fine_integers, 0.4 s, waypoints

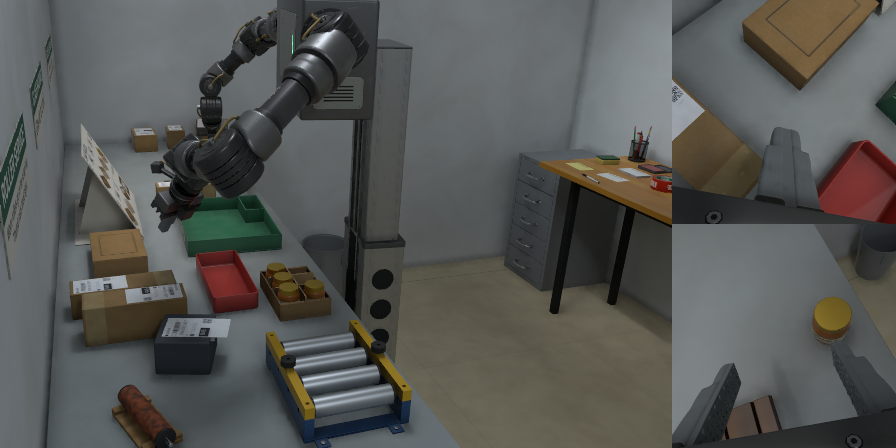R 268 -804 955, -5 -63 -78, -100 9 0, 74. L 446 91 975, 36 -45 -81, -78 -62 0, 0. Base. Camera 423 1663 1570, -24 -91 -35, -97 24 4
26837,-80381,95475,17367,-18964,6224,7435,44577,9068,97494,24887,-12052,7971,0,0,0,0

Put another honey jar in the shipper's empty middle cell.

20664,-83709,94552,15016,-20553,5294,7435,44584,9078,97483,24889,-12051,7969,0,-3,0,0
